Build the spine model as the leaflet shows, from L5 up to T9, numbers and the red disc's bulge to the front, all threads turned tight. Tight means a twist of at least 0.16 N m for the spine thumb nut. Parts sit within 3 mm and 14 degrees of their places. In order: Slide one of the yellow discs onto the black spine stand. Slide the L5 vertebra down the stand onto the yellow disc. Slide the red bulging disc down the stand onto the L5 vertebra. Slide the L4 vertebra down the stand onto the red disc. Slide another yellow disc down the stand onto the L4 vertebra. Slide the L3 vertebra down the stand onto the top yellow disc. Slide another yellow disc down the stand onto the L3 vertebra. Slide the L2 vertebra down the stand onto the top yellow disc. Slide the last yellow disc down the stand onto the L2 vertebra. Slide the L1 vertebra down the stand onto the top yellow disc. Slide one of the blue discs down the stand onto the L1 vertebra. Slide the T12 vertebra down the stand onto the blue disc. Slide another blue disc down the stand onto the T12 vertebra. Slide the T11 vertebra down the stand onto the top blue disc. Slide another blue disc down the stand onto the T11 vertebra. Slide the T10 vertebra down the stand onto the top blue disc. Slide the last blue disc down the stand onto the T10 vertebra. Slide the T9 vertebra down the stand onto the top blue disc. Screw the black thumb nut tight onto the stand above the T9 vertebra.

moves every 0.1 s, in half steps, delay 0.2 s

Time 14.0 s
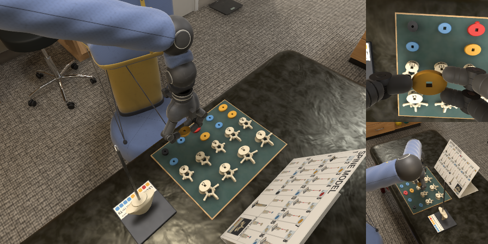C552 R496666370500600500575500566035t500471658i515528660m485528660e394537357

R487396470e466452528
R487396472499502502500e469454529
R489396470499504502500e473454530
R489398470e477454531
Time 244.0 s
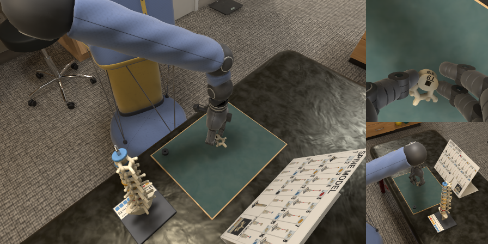C552 R526698386502600502540497592025t500478676i515526678m485524680e436552360

R470432473501500498500e446454500
R462412463501502498500e428444499
R459408460e425448501
R459406460502502501500e426448505
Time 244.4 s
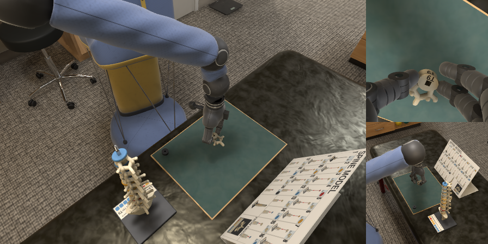C552 R520686381503600502540497591025t500478676i515526678m485524680e426543360

R459408460502502501500e427448510
R459408458e429450512
R459406458500502500500e430454514
R459406460e431456517
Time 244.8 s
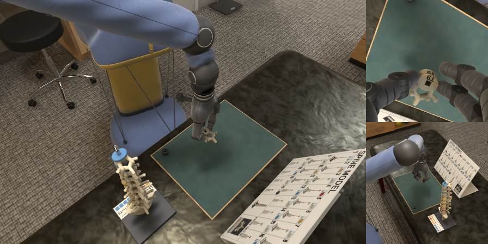C552 R511666372504600503541496591025t500478676i515526678m485524680e409531362

R459406460500502500500e434456522
R459408460502502501500e438458523
R459406460502502501500e440462523
R459406460e444464524
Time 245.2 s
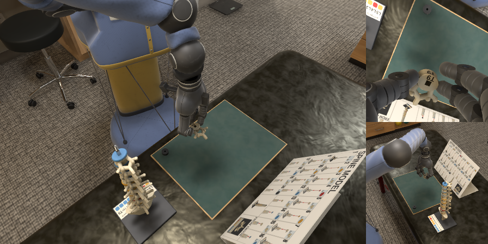C552 R502646362505600503542495590025t500478676i515526678m485524680e393521367

R459406460500502500500e449464528
R459406460e452464531
R459406460e458466532
R459406460500502500500e465466532
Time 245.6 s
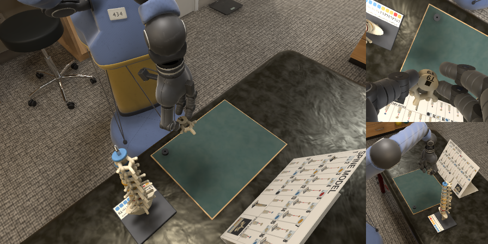C552 R492626353507600504543494590025t500478676i515526678m485524680e380512373

R457408458e468466533
R453416452500502500500e471472530
R444426446e472478528
R436442437e474484520
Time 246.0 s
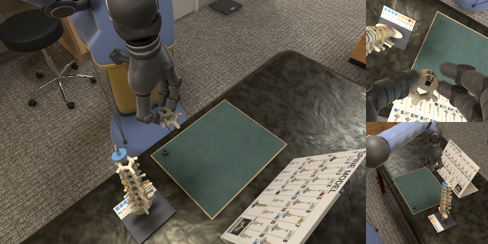C552 R482606343508600504544493589025t500478676i515526678m485524680e372505381

R431460432e476490514
R429480431e478498506
R434498437e480506499
R454516457499500502500e486512490
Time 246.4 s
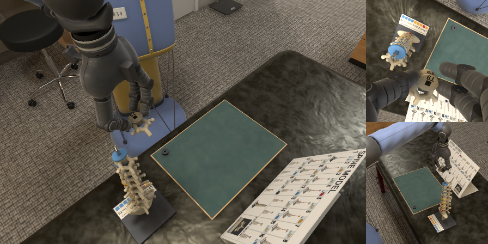C552 R467597328508600504544492589025t500478676i515526678m485524680e365503384

R475528477
R491522494
hold
hold
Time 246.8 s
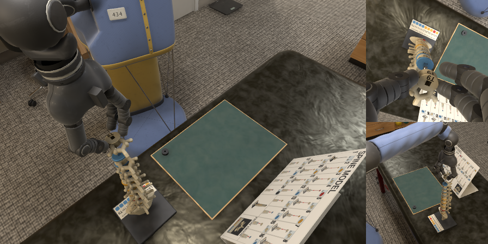C552 R460602321508600505544492589025t500478676i515526678m485524680e362505383

hold
R501506502
R501514502501500498500
R501518502
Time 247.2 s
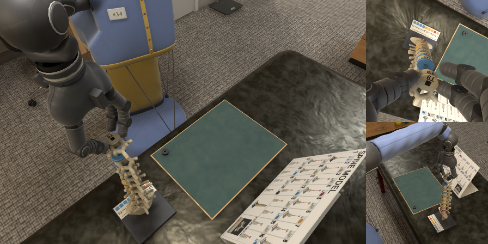C552 R460603322507600504545493589025t500478676i515526678m485524680e362505382

R501520502
R501522504
R501524504
R501526502
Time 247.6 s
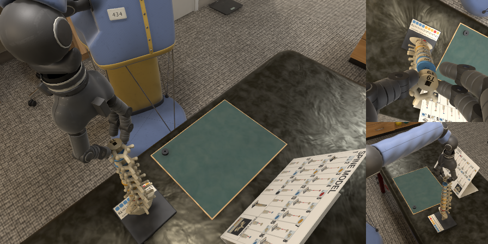C552 R460608322508600505544492589025t500478676i515526678m485524680e360508380

R501524502e494524478
R501512504e494520482
hold
hold
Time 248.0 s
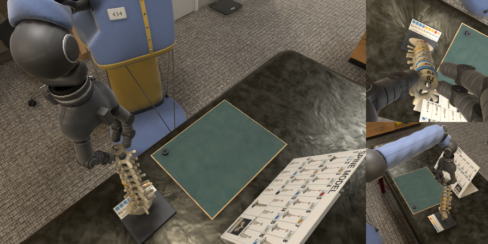C552 R460613321508600505545492589025t500478676i515526678m485524680e359512377

hold
R501498502
Rt500494500i500505500m500505500
Rt500496499m500504500
Ri500505500m500504499
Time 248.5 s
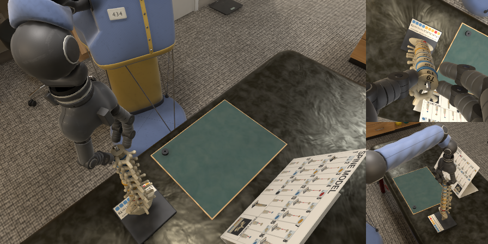C552 R460613322508600505544492589026t500477676i515527678m485524680e359512377

Rt500495499i500503500m500504499
Rt500493500i500502500
Rt500493501m500504499
hold
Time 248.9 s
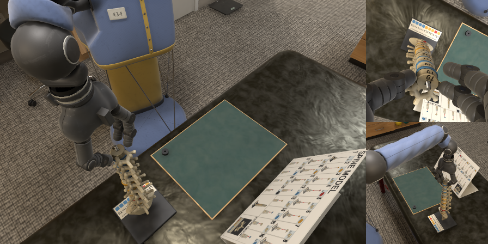C552 R460613321508600505544492589038t500470675i515532678m485529679e359512377

hold
hold
Rm500501500
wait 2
R478490529t500492492i500506488m500506487
R456486557t500497486i500502482m500502481
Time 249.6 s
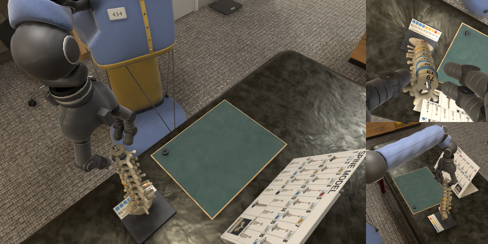C552 R460613322508600505544492589044t500466676i515532678m485532678e359512377

R451498574500502500500t500499483i500501484m500502484e431504519
R467524576499504502500t500506489i500495492m500495492e448512509
R498558568499508502500i500498498m500498498e477526486
R524582556501512504500i500494499m500494499e504534468
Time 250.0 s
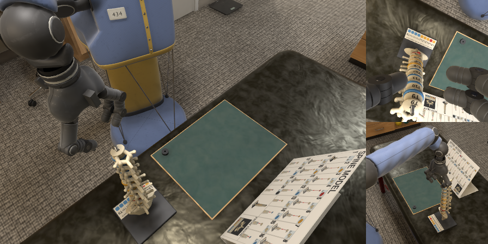C552 R451614335508600504546493589045t500465660i515533661m485533661e345512381

R532594550501512504500t500502500e521536460
R534592552499510502500t500494504i500498499m500498499e523538461
R529590555499512502500t500503500i500499500m500499500e527538462
R529588553499512502500e533538461
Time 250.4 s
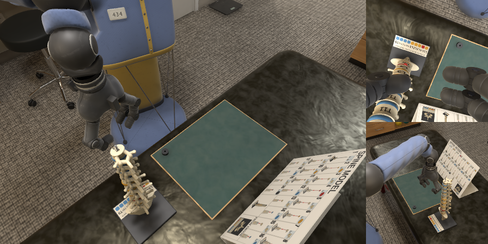C552 R457634346505600503554495584037t500468660i515528660m485528660e349519374

R532590552499512502500e540540459
R532592552499512502500e546542459
R532592552499512502500e550544460
R532590552498512499500e553544462
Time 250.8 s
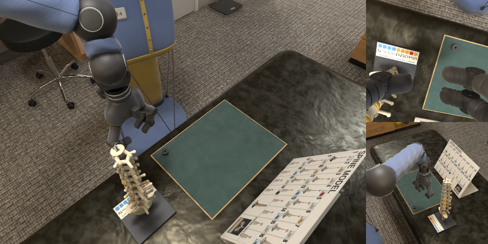C552 R464654357503600502562497579034t500471659i515527660m485528660e360526365

R530590551498512501500e558546462
R529590553499510502500e566550462
R532592552499510502500e569554465
R532590552498512501500e571556467
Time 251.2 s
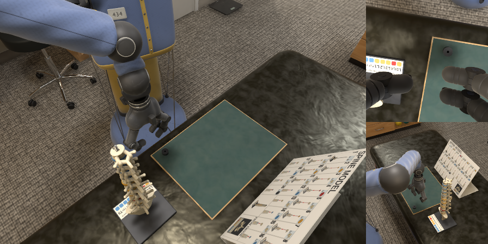C552 R470675368501600501568499573034t500471659i515527660m485528660e375535357

R527576545498510499500e561552473
R520558534500508500500e547542479
R509532521e524528488
R504508509
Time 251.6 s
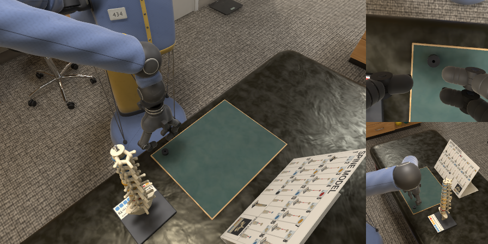C552 R476692377500600500574500568034t500471659i515527660m485528660e390545352

hold
hold
R502498501
hold
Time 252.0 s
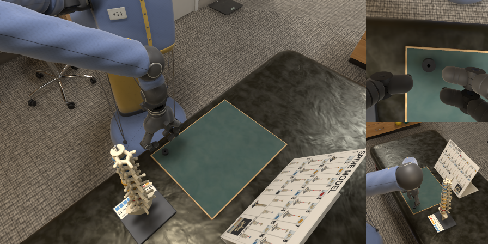C552 R476694378500600500574500567034t500471659i515527660m485528660e391546352

hold
R500498500
hold
hold
hold
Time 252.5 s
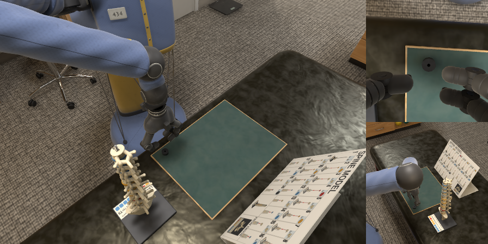C552 R477694378500600500574500567034t500471659i515527660m485528660e390547351

R505532503
R507566504
R506578502e528558479
R501566502e521552483
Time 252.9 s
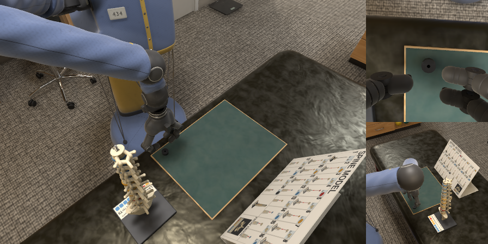C552 R477701378500600501574500567034t500471659i515527660m485528660e393552349

R499552504498500499500e503562480
R499540504e488572476
R499522502e488550484
hold
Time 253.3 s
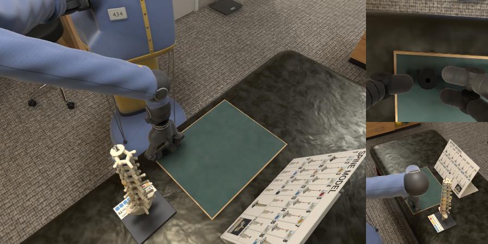C552 R477714378500600500574500567034t500471659i515527660m485528660e395565345

hold
hold
hold
hold
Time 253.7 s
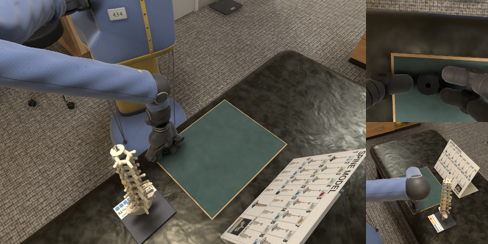C552 R477715378500600500574500567034t500471659i515527660m485528660e395567344

hold
R499498502
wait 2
Rt500503500i500496500m500496500
Rt500511500i500488500m500488500
Ri500488500
Rt500510500i500490500m500489500
Rt500497499i500500499m500500499
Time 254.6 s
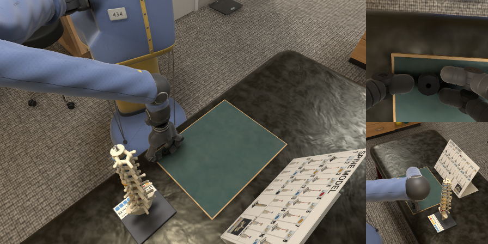C552 R477715378500600500574500567022t500477659i515521660m485521660e395567344

R499498502t500498497i500499498m500499498
Rt500501496i500498497m500498497
hold
Rt500505498i500496499m500496499
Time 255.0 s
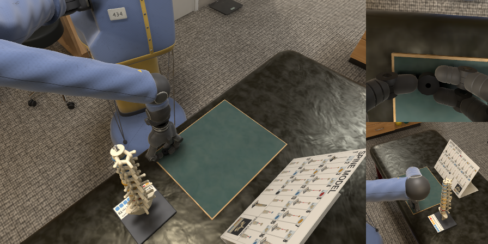C552 R477715378500600500574500567020t500476658i515519660m485519660e395567344

Rt500504499
hold
Rt500504499
R501494502i500496499m500496499
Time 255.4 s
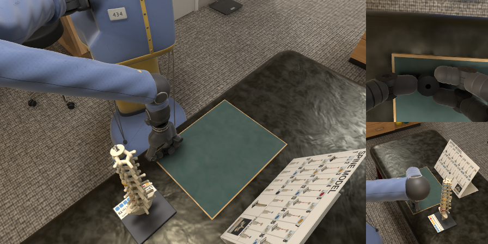C552 R477715378500600500574500567018t500477657i515518660m485518660e395567344

R501484502
R501470502
R501450502
R501438502
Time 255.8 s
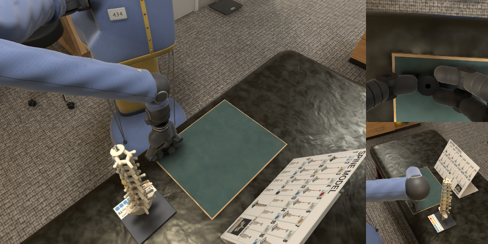C552 R477713378500600500574500567018t500477658i515518660m485518660e394565345

R502456501
R499484502
Re502498501
hold
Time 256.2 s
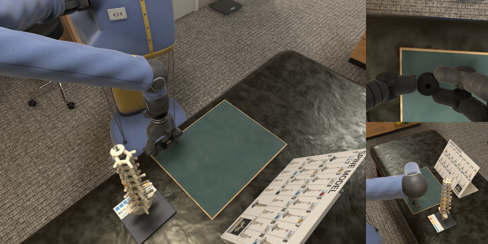C552 R477703378500600500574500567018t500477658i515518660m485518660e391559346

hold
R498462491
R495424478
R493402473e453438523
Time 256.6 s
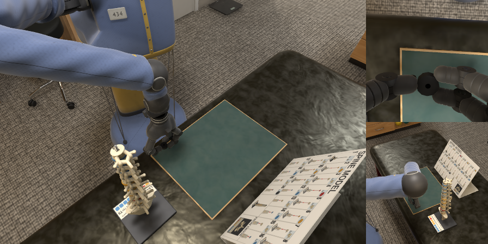C552 R477703378500600500574500567018t500477658i515518660m485518660e390557347

R491398471e454436527
R494396469e455440529
R494398469e457446530
R494396469e459450528
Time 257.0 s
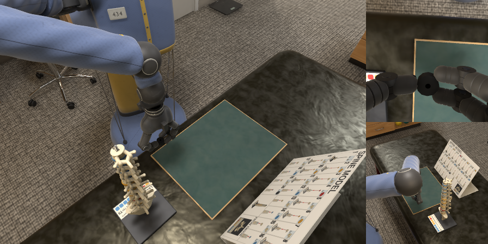C552 R475682371501600500574500567018t500477658i515518660m485518660e380543353

R494396469e463450530
R493398471e467450532
R493398471e470454534
R496396470e473456532
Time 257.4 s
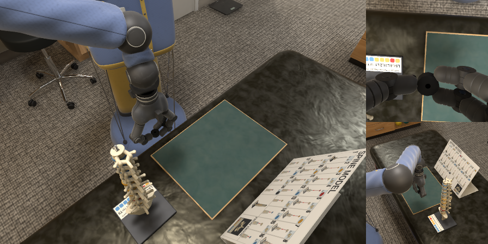C552 R473660364501600500574500567018t500477658i515518660m485518660e371531360

R494396469e477456531
R493398471e481456534
R493398471e487458534
R494398469e491460535
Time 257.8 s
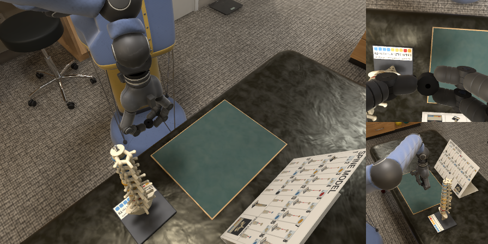C552 R471637357501600500574499567018t500477658i515518660m485518660e365521368

R492398467e496454538
R489406458e505440553
R486414444e509444550
R482432427t500504500i500496498m500496498e513468528
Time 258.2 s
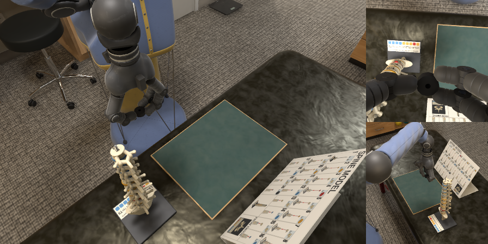C552 R469616350501600500574499567018t500477658i515518660m485518660e363510378

R478454413e514488508
R475480408e516502496
R476498413e518510488
R484518442e513516483
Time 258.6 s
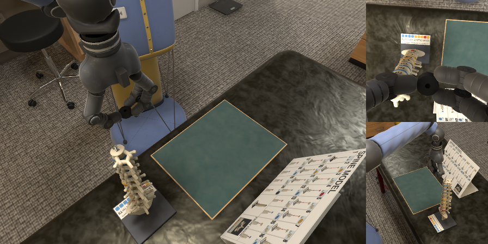C552 R465603332501600501574499567018t500477659i515518660m485518660e366505382

R493528473
R498522493
hold
hold
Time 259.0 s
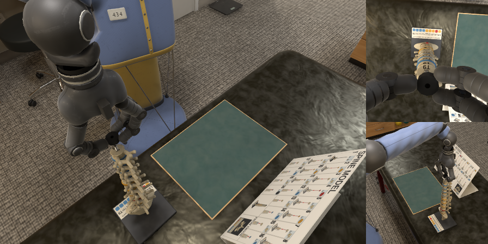C552 R462607321500600501574499567018t500477659i515518660m485518660e367508379

hold
hold
hold
hold
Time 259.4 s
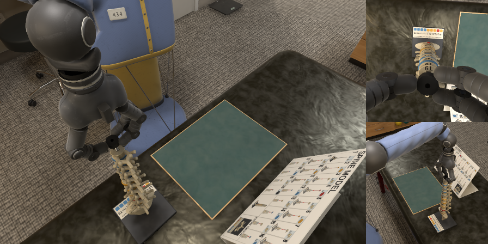C552 R462608321500600500574500567018t500477659i515518660m485518660e367508379

R503498505
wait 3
R501502504
R499506504
R499508502
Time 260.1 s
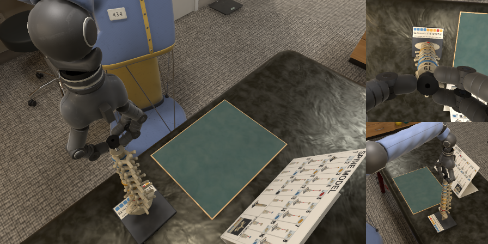C552 R462608321500600500574500567018t500477659i515518660m485518660e367508379

R501506502
R501506502
R501506504
hold
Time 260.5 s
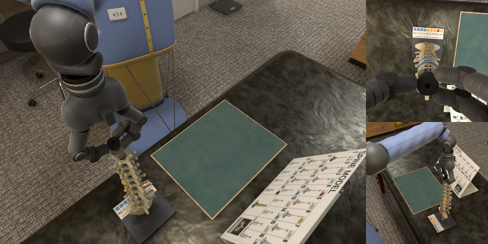C552 R462610321500600500574500567018t500477659i515518660m485518660e366509378

hold
hold
R501502502
R501506502
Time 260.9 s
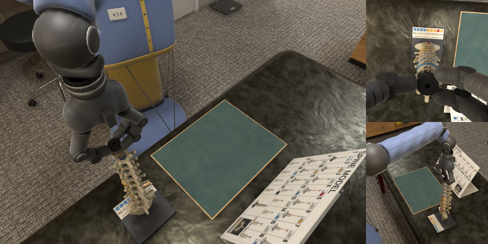C552 R462611321500600500574500567018t500477659i515518660m485518660e366510377

R501508502
R501508502
hold
hold
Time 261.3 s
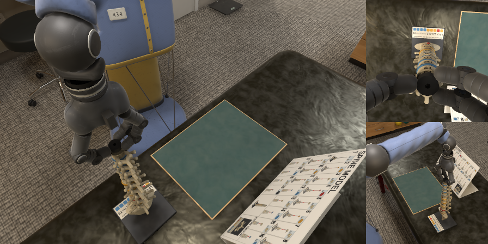C552 R462612321500600500574500567018t500477659i515517660m485518660e366511377

R501504502500540500500t500505498e497514489
R501504504500580500500t500506497i500495498m500495498
R499504502500596500500t500507497e492528477
R499504502500598500500
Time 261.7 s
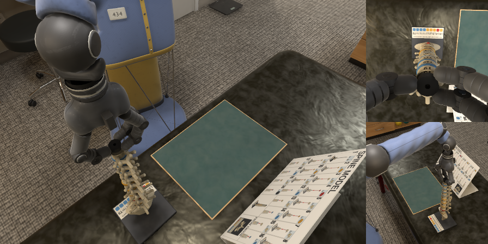C552 R462613321500600500586500551018t500477658i515517659m485517659e365513375

R501504504499598502500e495526478
R501504502499598502500
R501504502500598500500e495526480
R499504502500598500500
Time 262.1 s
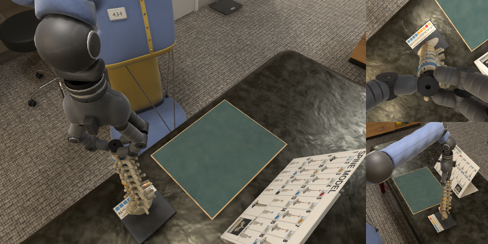C552 R462613321500600500598500481017t500478658i515517659m485517659e364517371

R499504502500600500500e496524482
R499504502500598500500
R501504502500598500500
R499504502499592502500e500520485
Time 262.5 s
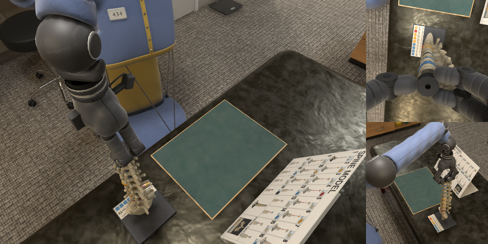C552 R462613321500600500560500420017t500478658i515517659m485517659e362521368

R499504502499558502500
hold
R499504502500504500500
hold
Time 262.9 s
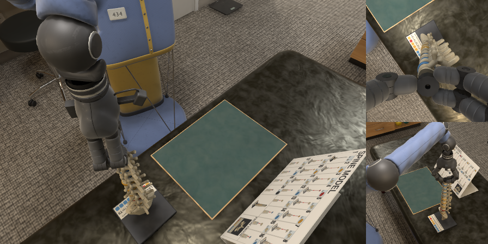C552 R462613322500600500512500401017t500478658i515517659m485517659e363523367

hold
Rt500504499i500496499m500496499
Rt500501500i500499500m500499500
Rt500499500i500501500m500501500
Rt500498500i500502500m500502500
Rt500497500i500504500m500504500
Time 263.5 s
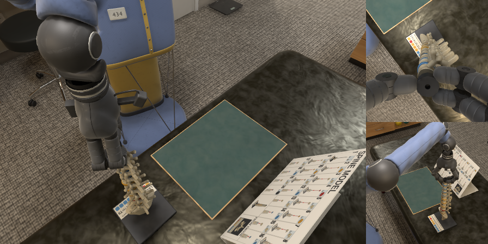C552 R462613321500600500511500401018t500477658i515517659m485518659e362523367

Rt500496500i500504500m500505500
Rt500495501i500507501m500507501
Ri500506501
Rt500499501
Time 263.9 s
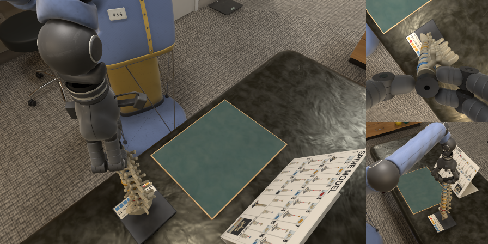C552 R461614321500600500511500401027t500473658i515522659m485523659e362524367

Rt500501500
hold
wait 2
R501496502500460500500e505482512
R501496502500420500500
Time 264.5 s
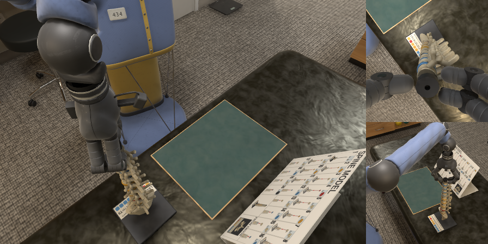C552 R461614321500600500511500401032t500472658i515526660m485526660e362524367

R503496505500404500500e507480514
R501498504500404500500
R501496502500404500500e507484512
R501496502500406500500
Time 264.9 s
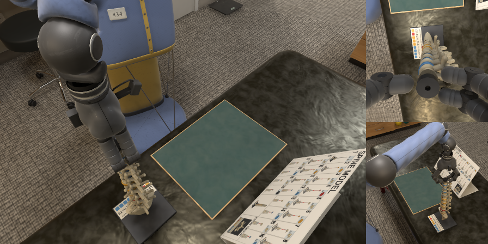C552 R462614322500600500570500428032t500472658i515526660m485526660e364518371

R501496502500406500500e507482512
R501498502500402500500
R499498504500402500500e509482515
R501498504502402501500
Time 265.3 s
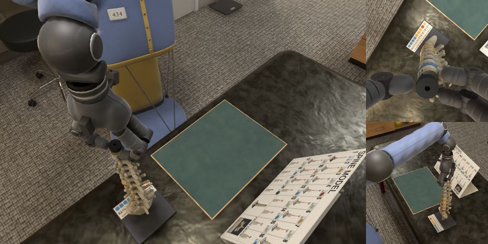C552 R462614321500600500600500493032t500472658i515526660m485526660e365514374

R501496502500400500500e510480515
R502496501501400498500
R501496504501402498500e511478520
R499498504500402500500
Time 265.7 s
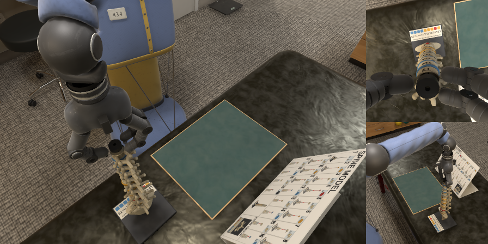C552 R462614321500600500577500563032t500472658i515526660m485526660e367509378

R501496502500400500500
R501496502500400500500e516478519
R501496502498402499500
R501496502500402500500e517476523
